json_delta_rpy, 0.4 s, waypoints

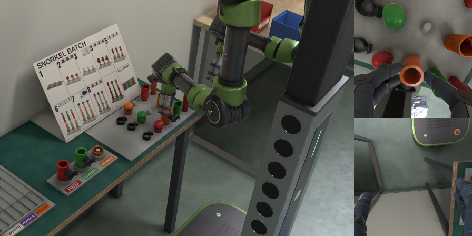R 334 -260 887, 0 0 -100, 0 100 0, 126, tips 0 -75 146, 12 74 147, -12 74 147. L 374 40 834, 0 0 -100, 28 -96 0, 31, tips 0 24 146, 12 -24 147, -12 -25 147. Base. Camera -468 1309 1984, 42 -67 -62, -80 -60 10

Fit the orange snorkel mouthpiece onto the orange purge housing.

{"right": {"position": {"x": 0.1, "y": 0.2, "z": -0.1}, "middle": {"middle_x": 0.0, "middle_y": -0.1, "middle_z": 0.0}}, "left": {"position": {"x": 1.9, "y": 11.2, "z": 40.0}, "rotation": {"roll": 0.1, "pitch": -0.1, "yaw": -0.3}, "grip": 0.10, "thumb": {"thumb_x": 0.0, "thumb_y": -30.8, "thumb_z": -14.6}, "index": {"index_x": 0.0, "index_y": 24.4, "index_z": -9.4}, "middle": {"middle_x": 0.0, "middle_y": 22.3, "middle_z": -7.9}}, "base": {"forward": 0.4, "left": 0.4, "turn_left": -0.1}}
